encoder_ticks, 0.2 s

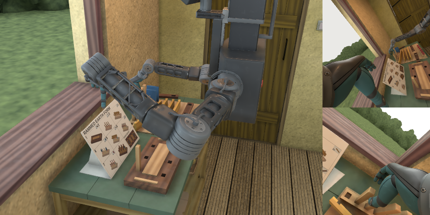R joints 29 40 -20 77 42 -60 6, 645 -421 212, -1 1 -100, 100 1 -1, 49, tips 15 15 124, 24 78 125, 6 79 125, -10 40 66. L joints 97 85 -75 107 128 -68 -37, 470 328 578, 13 -23 -96, -48 84 -26, 96, tips 15 12 123, 21 -106 124, 4 -106 125, -13 -107 122. Torso joints 543. Base. Camera -53 1332 1104, 25 -85 -46, -96 -28 0
2382,2508,1826,2919,2521,1367,2114,49,15,15,124,24,78,125,6,79,125,-10,40,66,3154,3020,1192,3270,3505,1276,1624,96,15,12,123,21,-106,124,4,-106,125,-13,-107,122,543,0,0,2048

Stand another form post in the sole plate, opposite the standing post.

2380,2506,1824,2913,2519,1374,2112,46,15,17,124,24,76,125,6,76,125,-10,40,66,3154,3020,1192,3270,3505,1276,1624,96,15,12,123,21,-106,124,4,-106,125,-13,-107,122,543,0,0,2048
